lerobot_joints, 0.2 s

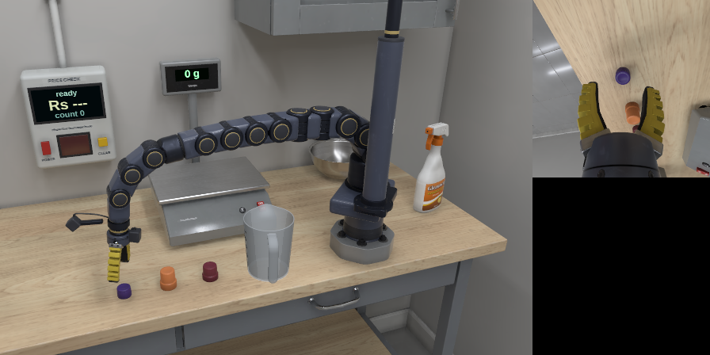R joints -38 30 -5 2 0 26 24, 432 434 81, 7 7 -99, 41 -91 -3, 59. Camera -245 1134 721, 38 -82 -42, -91 -42 1
{"j1.pos": -38.3, "j2.pos": 29.6, "j3.pos": -4.7, "j4.pos": 2.1, "j5.pos": -0.2, "j6.pos": 25.7, "j7.pos": 23.9, "grip.pos": 66}

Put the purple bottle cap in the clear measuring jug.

{"j1.pos": -38.1, "j2.pos": 29.7, "j3.pos": -4.8, "j4.pos": 2.4, "j5.pos": -0.3, "j6.pos": 25.2, "j7.pos": 23.6, "grip.pos": 65}
